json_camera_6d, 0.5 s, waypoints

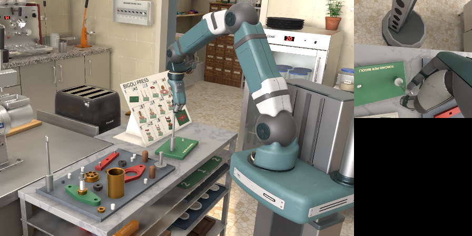R -8 -40 1511, -23 56 80, 22 83 -51, 7, tips 15 31 125, 15 61 126, 6 44 74. Base. Camera 670, 6 -94 -33
{"arm": {"position": [-0.008, -0.040, 1.511], "rotation": [0.946, -0.057, 0.319, 0.223, 0.828, -0.515], "gripper": 0.007, "thumb": [0.015, 0.031, 0.125], "index": [0.015, 0.061, 0.126], "middle": [0.006, 0.044, 0.074]}, "base": [0.000, 0.000, 0.000]}

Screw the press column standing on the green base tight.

{"arm": {"position": [-0.010, -0.040, 1.511], "rotation": [0.982, -0.005, 0.191, 0.109, 0.835, -0.539], "gripper": 0.000, "thumb": [0.016, 0.043, 0.121], "index": [0.018, 0.051, 0.122], "middle": [0.006, 0.044, 0.070]}, "base": [0.000, 0.000, 0.000]}
